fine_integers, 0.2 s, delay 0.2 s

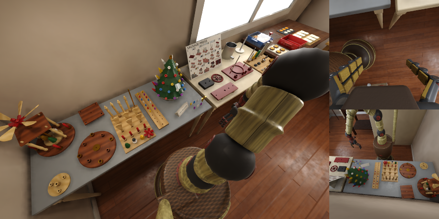R 232 -418 825, 0 0 -100, 7 -100 0, 132. Base. Camera 38 158 1592, 50 -21 -84, -38 -92 0
23176,-41763,82496,31374,1056,-74,13188,0,0,0

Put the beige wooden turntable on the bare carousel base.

23823,-28864,82658,31185,3701,-36,8241,-8,-16,-2
